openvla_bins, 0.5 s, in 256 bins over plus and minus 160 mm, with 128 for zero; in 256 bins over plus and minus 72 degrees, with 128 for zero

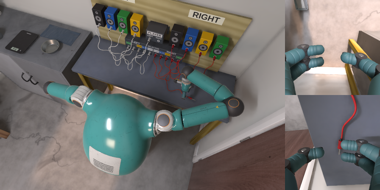R 291 -7 1183, 16 52 84, 39 -81 43, 26, tips 0 -22 130, 12 21 131, -12 21 130. L -384 120 1558, -1 46 89, -93 -33 16, 26, tips 0 22 130, 12 -21 131, -12 -21 131. Base. Camera 1978, 1 -46 -89

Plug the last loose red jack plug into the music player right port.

148 134 156 128 133 136 53 128 128 128 128 128 128 128 128 128 128 128 128 128 128 128 53 128 128 128 128 128 128 128 128 128 128 128 128
